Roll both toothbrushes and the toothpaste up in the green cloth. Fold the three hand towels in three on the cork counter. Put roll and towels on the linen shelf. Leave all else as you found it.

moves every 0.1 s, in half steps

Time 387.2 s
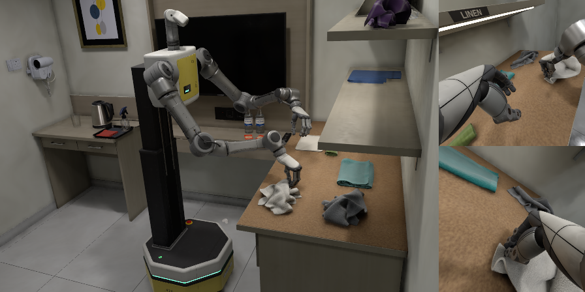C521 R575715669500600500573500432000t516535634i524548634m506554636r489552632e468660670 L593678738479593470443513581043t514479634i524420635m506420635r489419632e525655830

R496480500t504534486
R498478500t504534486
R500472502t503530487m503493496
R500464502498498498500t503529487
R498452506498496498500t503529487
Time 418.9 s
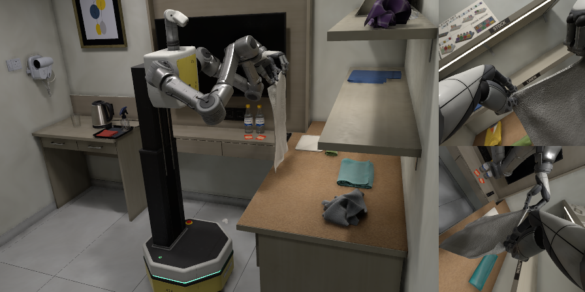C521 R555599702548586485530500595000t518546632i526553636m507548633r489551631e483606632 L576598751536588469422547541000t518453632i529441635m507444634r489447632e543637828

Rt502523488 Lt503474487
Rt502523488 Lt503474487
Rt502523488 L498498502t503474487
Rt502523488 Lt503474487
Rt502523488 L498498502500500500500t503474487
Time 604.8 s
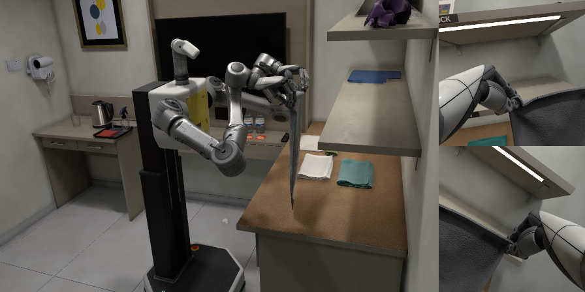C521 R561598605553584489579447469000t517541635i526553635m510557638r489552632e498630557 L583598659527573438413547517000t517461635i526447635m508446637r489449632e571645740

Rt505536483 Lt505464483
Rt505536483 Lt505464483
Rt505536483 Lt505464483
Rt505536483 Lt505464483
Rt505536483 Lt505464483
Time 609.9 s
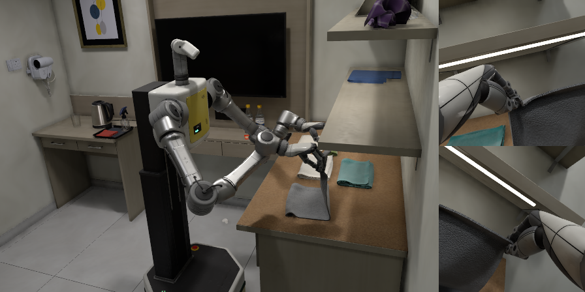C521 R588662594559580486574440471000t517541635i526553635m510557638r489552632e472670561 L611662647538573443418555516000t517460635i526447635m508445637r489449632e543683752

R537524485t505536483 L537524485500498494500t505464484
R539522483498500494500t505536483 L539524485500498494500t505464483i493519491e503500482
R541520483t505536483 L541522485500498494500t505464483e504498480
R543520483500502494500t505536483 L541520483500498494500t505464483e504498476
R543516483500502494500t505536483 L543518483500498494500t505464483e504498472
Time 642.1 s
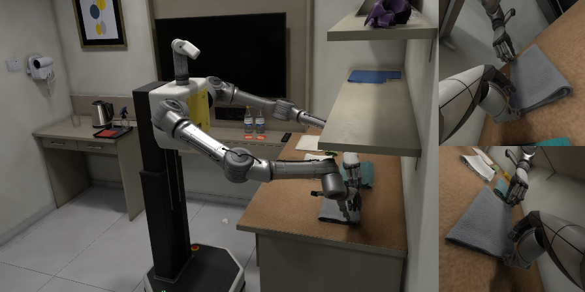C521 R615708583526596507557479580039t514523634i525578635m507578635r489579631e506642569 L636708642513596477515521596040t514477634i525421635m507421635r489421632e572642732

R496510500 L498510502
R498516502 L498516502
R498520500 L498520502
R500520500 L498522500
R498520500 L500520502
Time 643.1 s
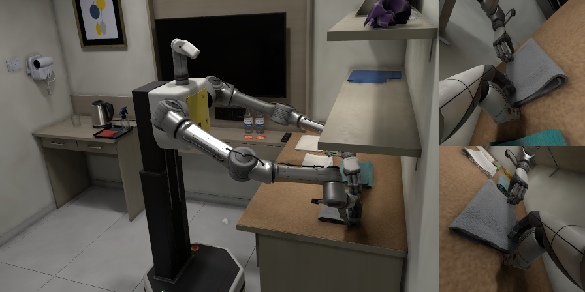C521 R616716582526596507557479580039t514524634i525579635m507579635r489579631e510645577 L637716642513596476516522596039t514477634i525421635m507422635r489421632e570646726

Ri500499500
Rt500500501
hold
R494502502 Lm500501501
Rt500499500i501500500
hold
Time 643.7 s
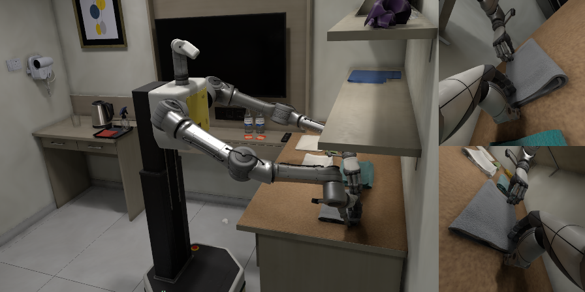C521 R616716583526596507557479579039t514523634i525578635m506579635r489579631e511645577 L637716642513596476515522596038t514477634i525422635m507423635r489421632e570646726

R494502502m499499500
Lt500500501
Lm500499501
Li499501501
Lm500498500
Rm501499500
Ri499500500
Li500501499
Lt500501499
Rt500501500i500498500m500498500r500498500 Lt501497499i501505499m500501500r500502500
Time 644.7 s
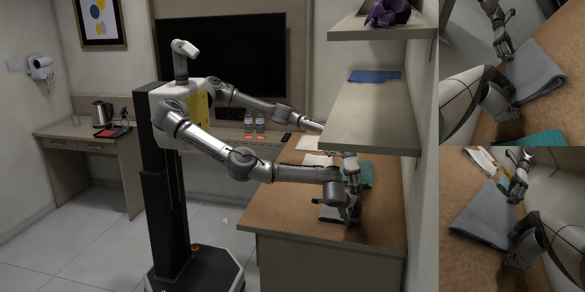C521 R616716583526596507557479580038t514523634i524578635m507578635r489578631e510645577 L637716642513596477515521596038t514476634i524422636m507422635r489421632e570646726

Rt501505500i500495500m500495500r500495500 Lt501494500i501506500m500505500r500506500
Rm500495500 L496500502t501496500i500505500
Ri500494500m500494500r500495500 Lt501496500i500506500m500504500r500506500
Rt501505500i500494500m500494500r500495500 L496500502t501496500i500507499m500505500r500506500
Ri500493499m500494499r500495500 L496502502i500507499r500506500
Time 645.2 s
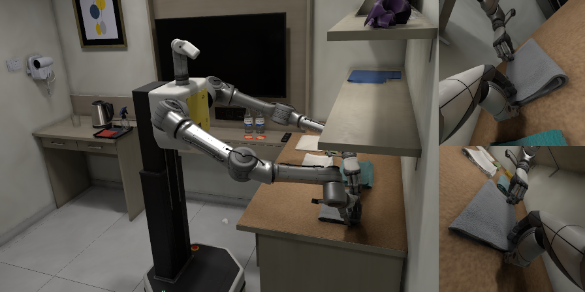C521 R616716583526596507557479580029t515528634i525574636m507574636r489572631e510645577 L637716642513596476516522596027t515470634i525428636m507427635r489429632e570646726

Rt501504500i500492499m500493499r500495500 Lt501496500i500507500m500505500r500506500
R494502498t501504500i500492499m499493499r500495500 Lt501496500m500506500r500506500
Rt501504500i500498499m499493499r500495500 Lt501496500i499502499r500506500
R494502498t501504500m500493499r500495500 Lt501496500m500507499r500506500
Rt501504500m500494499r500495500 L496504504t501495500m499508499r500506500
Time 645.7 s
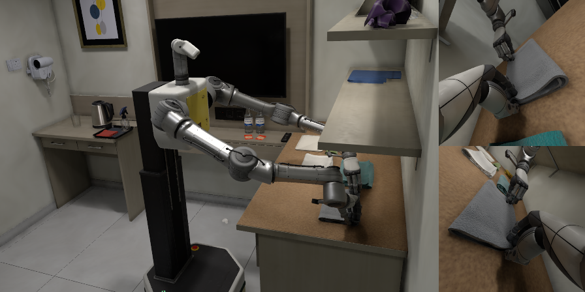C521 R616716583526596508557478580020t516533634i525572636m506568636r489564631e511645577 L637716642513596476516522596020t516466634i525430636m507430637r489438632e570646725

R494502498t501505500i500499500m500499499r500495500 Lt501495500m499503499r500506499
R494504498t501505500r500494500 Lt501495500i500501500r500506499
Rt501505500r500494500 Lt501494500r500506500
R494502500t501506500m500499500r500494500 Lt501493500
Rt501506500m500499500r500494500 Lt501492500
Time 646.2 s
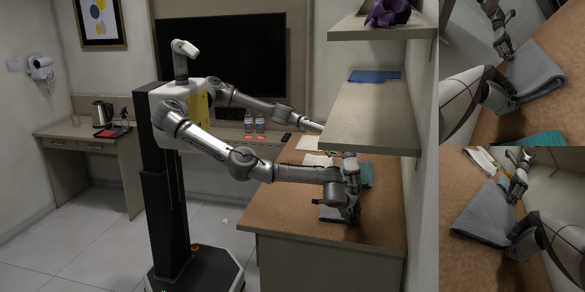C521 R616716583526596507557479580016t516538635i525573636m507568635r489555632e511645577 L637716642513596476516522596016t516462636i525429636m506430636r489448632e570646725

Rt501507500 Lt501495498i500503499r500494500
Rt501508499 Lt501490496i500507498m500506498r500491499
Rt502509499r500499499 Lt502486495i499510498m500508498
Rt501507498i499496499m500498499r500512499 Lt502486496
Rt501511496i499493498m500496499r500511499 Lt501489497
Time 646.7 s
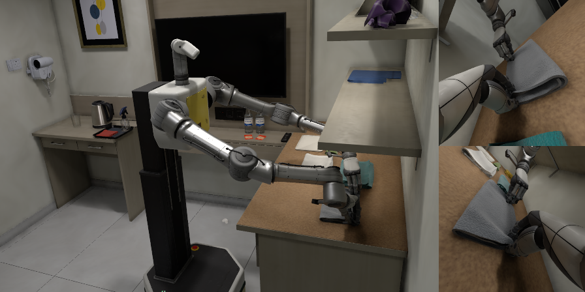C521 R616716583526596507557479580012t517543636i525574636m507569636r489555631e511645577 L637716642513596476516522596008t518455634i525431636m507432636r489440631e570646725

Rt502514495i499490498m499495499 Lt501491497
R494500500t501512496 Lt501491497
Rt501509497 Lt501491497
R494502498t501508497 Lt501491497
Rt501508497i499492498 Lt501491497
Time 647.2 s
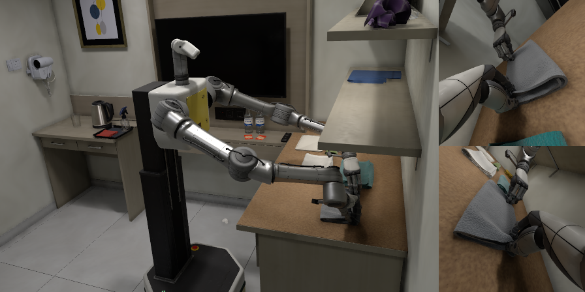C521 R616716583526596508557478580005t518548634i525572636m506568636r489563631e511645577 L637716642513596476516522596008t518455634i525430636m507432637r489439631e570646725

Rt501508497 Lt501491497
R494504498t501508497 Lt501491497
Rt501508497 L498502504t501491497
R494502498t501508497 Lt501491497
Rt501508497 Lt501491497
Rt501508497 Lt501491497
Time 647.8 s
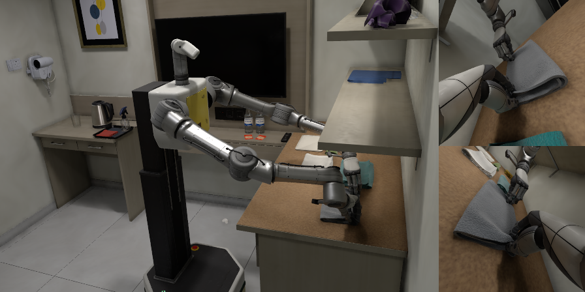C521 R616716583526596508557478580005t518548634i525572636m506567636r489563631e511645577 L637716642513596476516522596007t518455634i525430636m507432637r489439631e570646725

Rt501508497 Lt501491497
Rt501508497 Lt501491497
Rt501508497 Lt501491497
Rt501508497 Lt501491497
Rt501508497 L498504504t501491497
Rt501508497 Lt501491497
Rt501508497 Lt501491497
Rt501508497 Lt501491497
R494504498t501508497 L496502506t501491497
Rt501508497 Lt501491497
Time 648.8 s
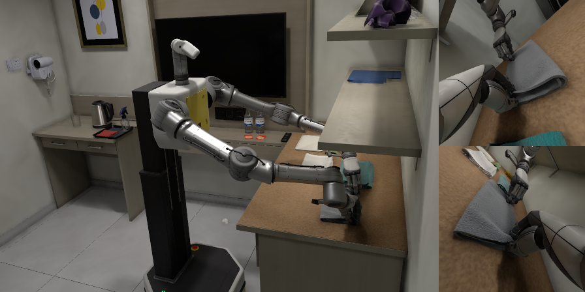C521 R616716583526596508557478580005t518548634i525572636m506567636r489563631e511645578 L637716642513596476516522596007t518455634i525430636m507432637r489439631e570646725

Rt501508497 L498504504t501491497
R494502498t501508497 Lt501491497
Rt501508497 Lt501491497
Rt501508497 Lt501491497
Rt501508497 Lt501491497
Rt501509497 Lt501491497
Rt501509497 Lt501491497
Rt501512495i499491497m500496498 Lt501488496i499510497m500506497
R494500498t502521490i498485495m500493497 L496500504t502478491i498516495m500509496
R494496498t503529485i498480493m500490496 L496496504500500498500t503470485i498520493m499512495
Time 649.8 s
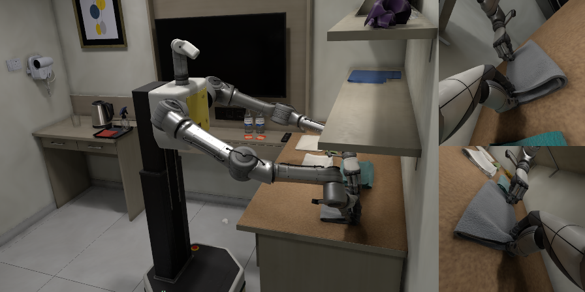C521 R616716583526596508557478580003t518550633i525571635m507567635r489563631e511645577 L637716642513596476516522596005t518453634i525431636m507433636r489439631e570646725

R492488499t503529485 L496490504t503471485
R492480501498500498500t503528485 L496484504500498496500t503473486
R492476501498500496500t503528485 L494478504502498496500t503474486
R490472503t503528485 L494474506500500496500t503474486
R490472503498502496500t503528485 L494472504500500496500t503474486
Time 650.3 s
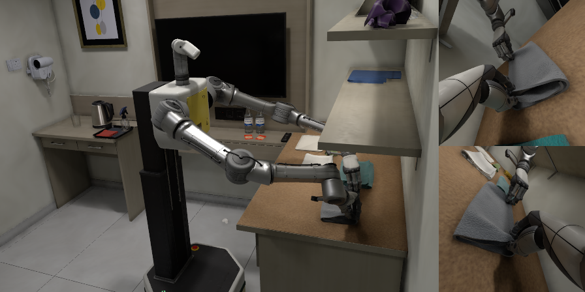C521 R616713583527596507556478580002t519550633i525570635m507568635r489563631e507645572 L637713641515596476516522596002t519450633i526431636m506434636r489439631e571645731

R492474501t503528485 L494476504t503474486
R494482500t503528485 L494480500500500498500t503474486
R494486500t503528485 L496486502500500498500t503474486
R494492502t503528485 Lt503474486
Rt503528485 Lt503474486
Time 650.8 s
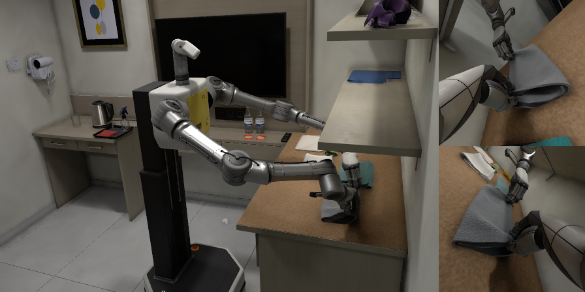C521 R615708583528596506557478579002t519550633i525570635m507568635r489563631e504644568 L637708642517596476516522596001t519450633i526431636m506434636r489439631e571644734

Rt503528485 Lt503474486
Rt503528485 Lt503474486
R496494500500500498500t503528485 L494494502500500498500t503474486
R488484503498500494500t503528485 L488484505498498494500t503474486
R477470508495502488500t503528485 L481470509495498488500t503474486
R461450513493504481500t503528485e437490437 L467452515493498482500t503474486e502486576
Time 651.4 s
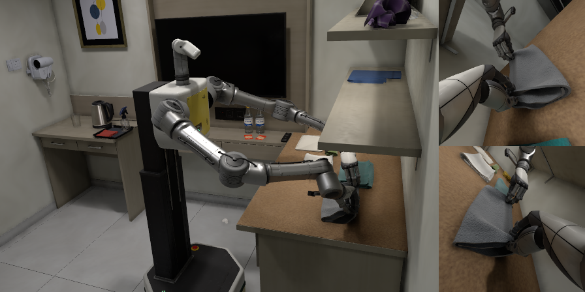C521 R614706584532595504556477580002t519550633i525570635m507568635r489563631e500644564 L635706642521594474516523596001t519450633i526431636m506434636r489439631e571644740

R449438518492504477500t503528485 L453438518490496477500t503474486
R443438520492504477500t503528485 L447438520488496477500t503474486
R444446522492502479500t503528485 L445444520488496479500t503474486
R445454522495502480500t503528485 L447454518491498483500t503474486
R445460522497502482500t503528485 L447462516491498485500t503474486
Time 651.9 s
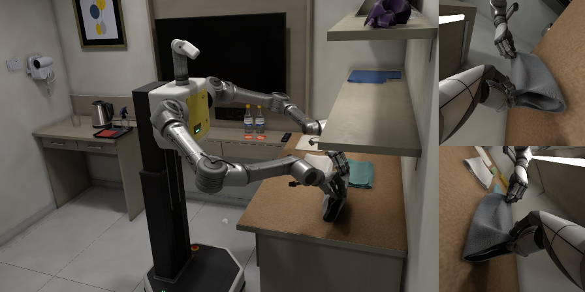C521 R602691588549587496554473580002t519550633i525570635m507568635r489563631e480640548 L624691646538586468518527595001t519450633i526431636m506434636r489439631e569641762

R441464520497502484500t503528485 L445466516491498487500t503474486
R439464521497502484500t503528485 L443466516491498487500t503474486
R439464521497504484500t503528485 L443464516491496487500t503474486
R439464521497504486500t503528485 L443464516493496488500t503475486
R443464516497502486500t503528485 L445464516493496488500t503474486
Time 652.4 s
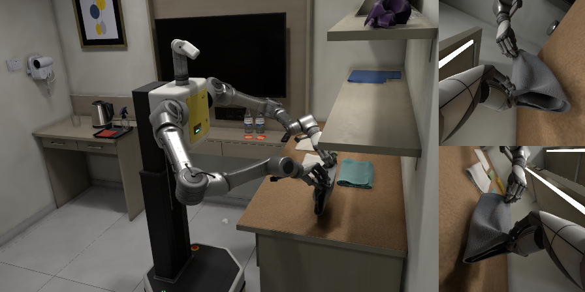C521 R587682593560579492553468579002t519551633i526570635m507568636r489563631e464649544 L610682650549579463519532593001t519450633i526432636m506434636r489439631e561652773

R445462514497502486500t503528485 L449462514493498488500t503475486
R445460514497502488500t503528486 L447460512493498490500t503475486
R443458514499502488500t503528486 L445458512493498490500t503475486
R443456512499504488500t503528486 L441456510493496490500t503475487i496520493
R443454510499504490500t503527485 L443454510493496490500t503474487
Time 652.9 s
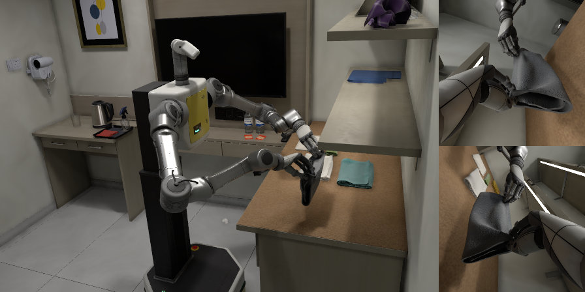C521 R574672596568572489551464578002t519551633i526570635m507568636r489563631e449655544 L597672653557572460520535591001t519450632i526432636m506435636r489439631e553660779

R448452508497502490500t503527485 L446452508493496492500t503474487
R454450505497502490500t503527485 L452452506493498492500t503474486r500501500
R464450503499502492500t503527485 L462450501495498492500t503474486
R472448500500502494500t503527485 L472448498496498494500t503474486
R480444496500502494500t503527485 L480444496496498494500t503474486
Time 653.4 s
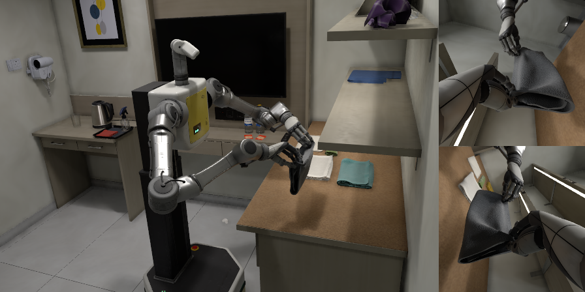C521 R563659597573567487550461578002t519551633i526570635m507568636r489563631e441653542 L586659654562566458520539590001t519450633i526432636m506435636r489440631e551664779

R483440493500502494500t503527485 L483442493t503474486
R485436493498500494500t503527485 L485436493498500494500t503474486
R487434493498500494500t503527485 L487434493498500494500t503474486
R489432493500500494500t503527485 L487432493496500494500t503474486
R489432493500502496500t503527485 L487432491t503474486
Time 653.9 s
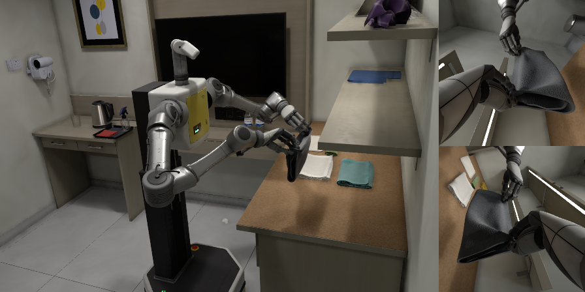C521 R560643595576563485548460578002t519551633i526570635m507568636r489563631e439643538 L583643651565562457521540589001t519450633i526432636m506435636r489440631e557658774

R489430493500502496500t503527485 L489430491498500498500t503474486
R489432491500500496500t503527485 L491432491498498498500t503474486
R491432491t503527485 L491432491t503474486e530462470
R495430488t503527485e501444488 L491430489500500498500t503474486e530458470
R501426486t503527486 L499426486t503474486
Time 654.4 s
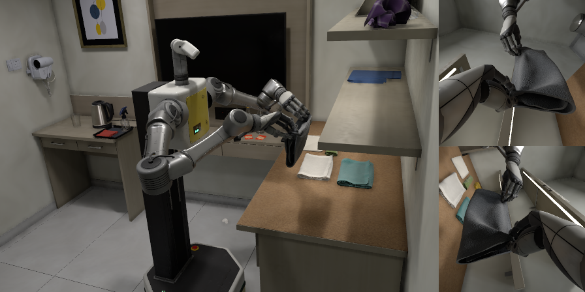C521 R559625592578561485547459578002t519551633i526570635m507568636r489563631e438629534 L581626648566561456521541589001t519450633i526432636m506435636r489440631e565648767

R507420481t503527486 L507422481t503474486m500510495
R512420479t503527485 L512422479t503474486
R514426479t503527485 L514426479t503474486
R513442483t503527485 L513440483t503474486
R509458489t503527485 L509458489t503474486
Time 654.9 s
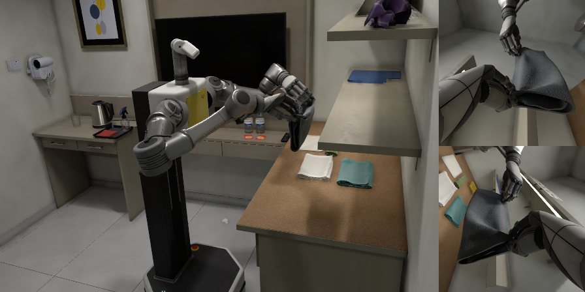C521 R562609587578561485547459578002t519551633i526570635m507568636r489563631e439613532 L584609643566561457521540589001t519450633i526432636m506435636r489440631e572632759

R504478496t503527485 L504478498t503474486
R500490500t503527485 L500492502t503474486
Rt503527486 Lt503474486
Rt503527486 Lt503474486
Rt503527485 Lt503474486
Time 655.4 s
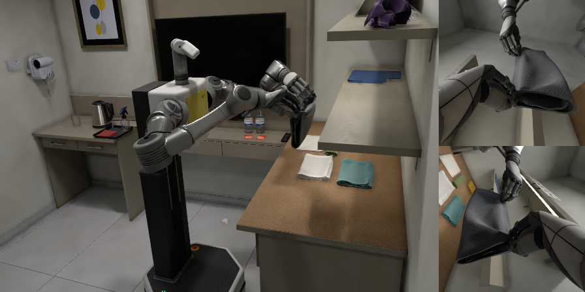C521 R563605585578561485547459578002t519551633i526570635m507568636r489563631e439610532 L585605642566561456521541589001t519450633i526432636m506435636r489440631e573630758

Rt503527485 L498498502t503474486
R498500504t503527485 Lt503474486
R500500504t503527485 Lt503474486
Rt503527485 Lt503474486
Rt503527486 Lt503474486
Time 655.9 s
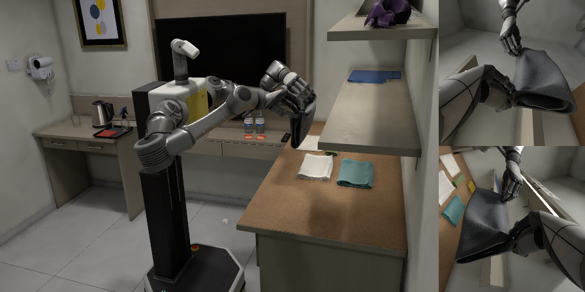C521 R563605586578561485547459578002t519551633i526570635m507568636r489563631e440611532 L585605642566561456521541589001t519450633i526432636m506435636r489440631e573630758

Rt503527486 Lt503474486
Rt503527485 Lt503474486
R498492502t503528485 L498492502t503474486
R502480500t503528485 L502480502t503474486
R506466498t503527485 L506466498t503474486
R510452495t503527485 L510452495t503474486
R514444495t503528485 L514444493t503474486
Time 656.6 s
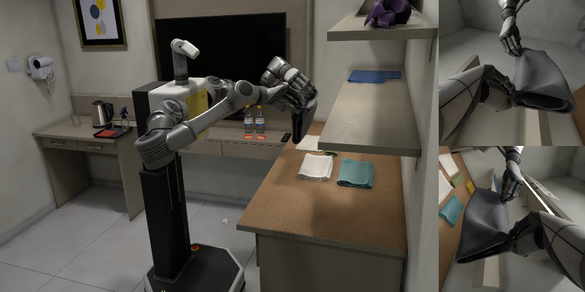C521 R564599585578561485547459578002t519551633i526570635m507568636r489563631e442607533 L587600641566561456521540589001t519450633i526432636m506435636r489440631e574625757

R518444493t503528485 L518444495t503474486
R519454493t503527485 L521454492t503474486
R525464492t503527485 L523464492t503474486
R531470490t503527485 L529470490t503474486
R537474487t503527485 L537474487t503474486
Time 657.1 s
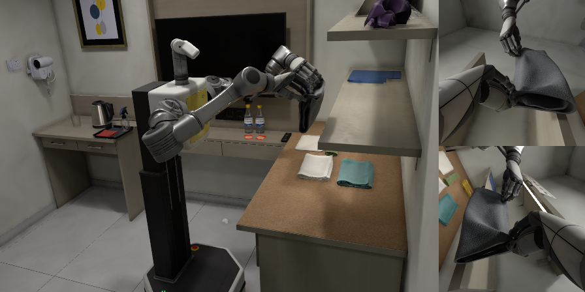C521 R571589582578561485547459578002t519551633i526570635m507568636r489563631e449602533 L593589638566561457521540589001t519450633i526432636m506435636r489440631e576617753

R541476485t503527485 L541478485t503474486
R543482483t503527486 L543482485t503474486
R541488485t503527486 L543486485t503474486
R539494485t503527485 L541494485t503474486
R541500485t503528485 L539500487500500500500t503474486
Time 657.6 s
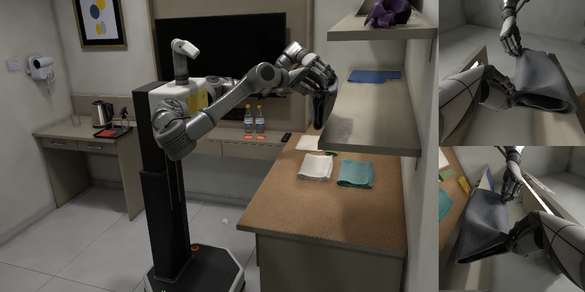C521 R581585578578561485547459578002t519551633i526570635m507568636r489563631e459602535 L603585634566561457521540589001t519450633i526432636m506435636r489440631e577613749

R541506485500500502500t503528485 L541506487500502502500t503474486
R541508485498500504500t503528485 L541510487502502504500t503474486
R539510485498500504500t503527485 L541512485t503474486
R539514485500498504500t503528485 L539514485502500502500t503474486
R539514485500498504500t503528485 L539514485502502504500t503474486
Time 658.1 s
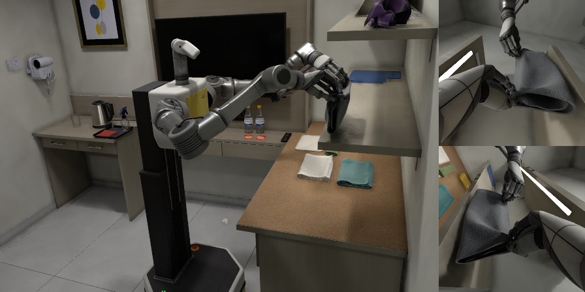C521 R593588573576564486548460578002t519551633i526570635m507568636r489563631e468603538 L616589629564564457521539590001t519450633i526432636m506435636r489440631e578612745

R539516485500498506500t503528485 L539514487504502504500t503474486
R537518485500498506500t503528485 L539516487504502504500t503474486
R537518487500498506500t503528485 L537520487504502504500t503474486
R535520487499498508500t503528486 L535520487504502506500t503474486
R533522487499498508500t503528486 L533522489504502506500t503474486
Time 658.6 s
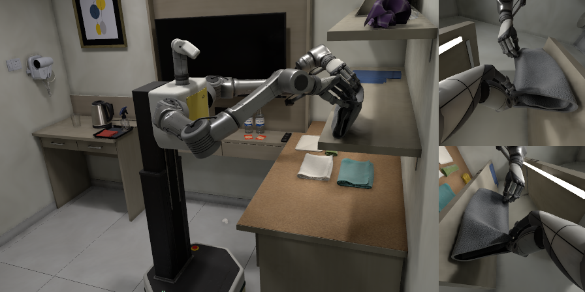C521 R603594568572569488549463579002t519551633i526570635m507568636r489563631e478604541 L626594625560568458521536591001t519450633i525432636m506435635r489440631e578611740

R531524490501498508500t503528485 L531524490505502508500t503474486
R531528490501498510500t503527485 L531528490507504510500t503474486
R531530488501498512500t503527485 L531530490507504510500t503474486
R529532490503496514500t503527485 L529532492507504510500t503474486
R523532492503496514500t503527485 L523536492509504511500t503474486
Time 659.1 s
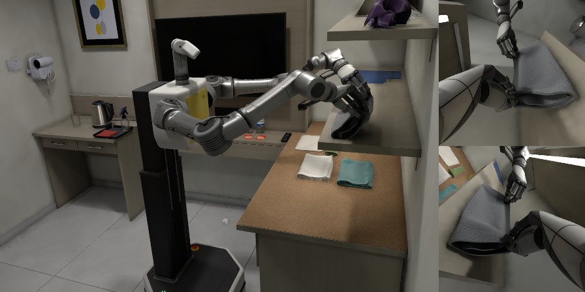C521 R612602565565576491550467580002t519551633i526570635m507568636r489563631e488604546 L634602621553575461522533592000t519450633i525432636m506435635r489440631e578609734

R519536493503496516500t503527485 L521536492509504513500t503474486
R518540493503496518500t503528486 L520538495509504515500t503474486
R516538495503496518500t503528486 L516536495509504515500t503474486
R512532497503498516500t503528486 L512532497509502513500t503474486
R506520500501498512500t503527485 L506520500507502510500t503474486i497520492
